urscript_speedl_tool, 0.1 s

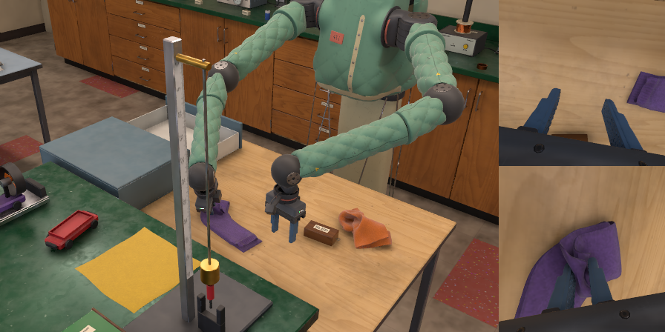R -112 1034 1466, 10 88 46, 18 -47 86, 18. L 113 934 1208, 0 100 1, -70 0 71, 56. Base. Camera 1065, 1 51 86, 100 -2 0

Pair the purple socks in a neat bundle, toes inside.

speedl(in_tool([0.000, 0.000, 0.000, 0.00, 0.00, 0.00]), a=5) # right
rq_move(181) # right
speedl(in_tool([0.000, 0.000, 0.000, 0.00, 0.00, 0.00]), a=5) # left
rq_move(125) # left
set_base([0.000, 0.000, 0.00])
